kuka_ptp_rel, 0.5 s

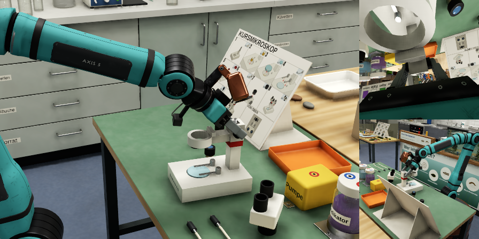R joints 40 -20 127 16 28 -21, 485 -324 159, 62 -36 -69, 50 86 0, 55. Camera -392 -940 685, 66 61 -43, 69 -73 1

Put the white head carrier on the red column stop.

PTP_REL {A1 0.02, A2 0.00, A3 0.12, A4 0.16, A5 -0.16, A6 -0.22}
GRIP(69.5)
